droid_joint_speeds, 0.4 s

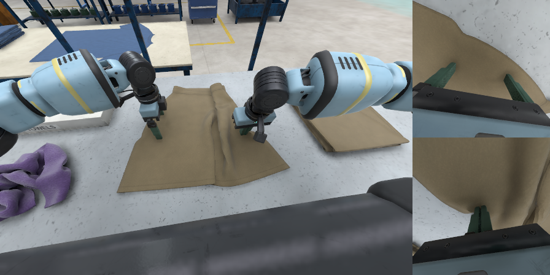R joints 127 45 -102 118 79 -78 74, 487 -187 17, 19 0 -98, -2 100 0, 2. L joints 119 25 -92 84 88 -87 -31, 570 116 15, 0 0 -100, 100 -2 0, 110. Torso joints 342. Base. Head -8 55. Camera 206 -10 411, 57 -8 -82, -14 -99 0

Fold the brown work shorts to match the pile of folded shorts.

[-0.02, 0.01, -0.01, 0.00, -0.03, 0.02, 0.00, 0.94, 0.00, 0.01, 0.00, 0.01, 0.00, 0.00, 0.00, 0.00, 0.000, 0.000, 0.000, 0.000, 0.00, 0.00]
